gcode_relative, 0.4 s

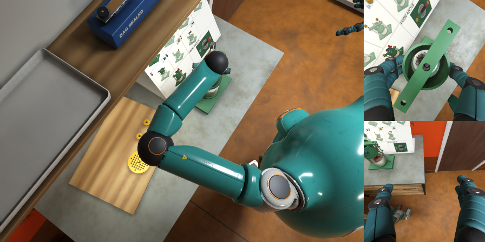R 320 -375 312, 66 25 -71, 35 -94 0, 126, tips 0 -75 146, 12 74 147, -12 74 147. L 490 81 174, 31 -25 -92, -64 -77 -1, 82, tips 0 54 145, 12 -45 146, -12 -46 147. Base. Camera 159 435 1048, 25 -17 -95, -58 -81 -1

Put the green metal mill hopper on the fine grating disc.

T2 G91 G1 X0.2 Y-2.6 Z-3.5 A0.4 B-0.3 C0.0 S67.3
